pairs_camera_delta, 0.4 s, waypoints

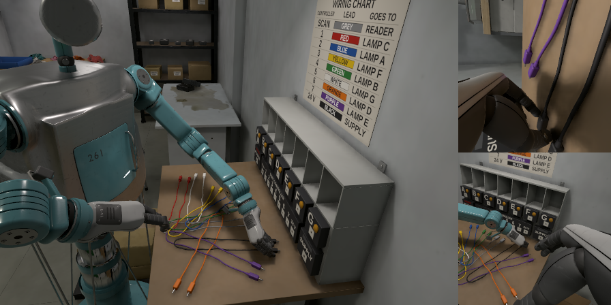R -192 151 561, -9 52 85, 97 -15 19, 96, tips 15 -12 123, 21 106 124, 4 106 125. L 134 305 898, 65 69 33, 3 -46 89, 13, tips 15 -27 124, 15 -67 125, 6 -44 75. Base. Camera 692, 3 -89 -46

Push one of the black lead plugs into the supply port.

R: position x=+0 y=+0 z=+0 thumb thumb_x=+0 thumb_y=+0 thumb_z=+0 | L: position x=+0 y=+0 z=+0 grip=-7 thumb thumb_x=+0 thumb_y=-4 thumb_z=+0 index index_x=+0 index_y=+5 index_z=+0 middle middle_x=+0 middle_y=+0 middle_z=+0
